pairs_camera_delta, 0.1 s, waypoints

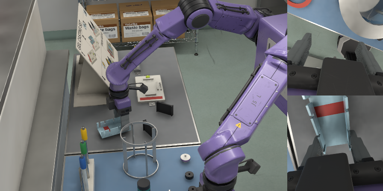R -79 97 1652, 4 82 57, -39 -51 77, 57. L 162 287 1024, 4 82 56, -30 -53 79, 94. Base. Camera 1046, -4 -83 -56

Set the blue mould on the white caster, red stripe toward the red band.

R: position x=+4 y=-33 z=-6 rotation rx=-0.2 ry=-3.8 rz=-2.8 grip=-7 | L: position x=+1 y=-1 z=+0 rotation rx=+0.0 ry=+0.0 rz=+0.1 | base forward=+0 left=+0 turn_left=+0.0
